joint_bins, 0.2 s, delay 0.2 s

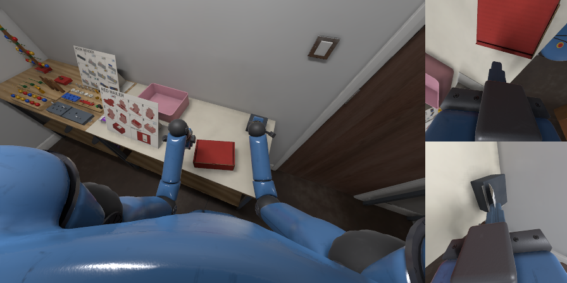R joints -12 15 98 -19 -67 -67, 671 -154 160, 74 -14 -66, 65 -12 75, 0. L joints -3 4 122 0 -112 -83, 477 198 146, 26 -1 -97, -96 -8 -25, 0. Torso joints 636. Base. Camera 97 11 809, 53 9 -84, 16 -99 0

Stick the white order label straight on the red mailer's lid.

114 127 143 132 101 126 0 128 128 129 128 128 128 0 128 128 128 128
